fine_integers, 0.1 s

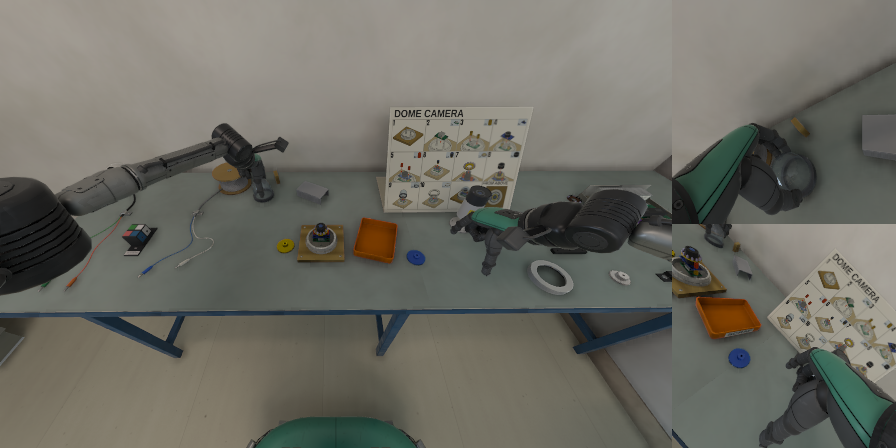R 494 -292 780, 1 0 -100, 97 26 1, 66, tips 15 -8 124, 15 102 125, 6 44 74, -10 40 66, -22 39 59. L 758 231 746, 0 0 -100, -97 -24 0, 49, tips 15 -11 125, 24 -76 126, 6 -75 126, -9 -40 59, -21 -40 53. Base. Head 0 32. Camera 203 0 1176, 68 0 -74, 0 -100 0
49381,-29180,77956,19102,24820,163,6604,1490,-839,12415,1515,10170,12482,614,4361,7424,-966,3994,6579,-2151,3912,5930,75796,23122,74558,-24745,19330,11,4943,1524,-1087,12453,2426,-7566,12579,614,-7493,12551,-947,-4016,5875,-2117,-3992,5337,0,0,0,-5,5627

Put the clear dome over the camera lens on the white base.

49385,-29172,77968,19101,24819,163,6588,1503,-863,12359,1520,10188,12477,612,4345,7471,-975,4027,6576,-2125,3938,5915,75624,22918,76307,-24746,19331,-2,3502,1594,-2355,12360,2358,-6964,12510,609,-6777,12418,-950,-4116,5651,-2109,-4071,5200,0,4,4,-2,5631
